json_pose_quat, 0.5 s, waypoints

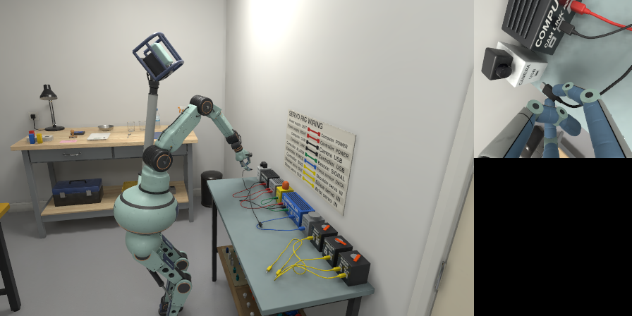R 557 268 96, 47 0 -88, -88 1 -47, 21, tips 0 28 101, 13 1 143, -15 2 145. Base. Camera -18 -1521 795, 25 91 -32, 97 -26 3
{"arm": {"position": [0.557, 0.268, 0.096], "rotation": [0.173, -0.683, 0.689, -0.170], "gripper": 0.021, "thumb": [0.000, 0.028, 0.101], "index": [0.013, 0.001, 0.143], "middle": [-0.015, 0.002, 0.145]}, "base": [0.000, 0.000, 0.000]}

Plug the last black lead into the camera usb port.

{"arm": {"position": [0.586, 0.283, 0.062], "rotation": [0.175, -0.683, 0.689, -0.168], "gripper": 0.007, "index": [-0.004, -0.001, 0.135], "middle": [0.003, 0.000, 0.136]}}
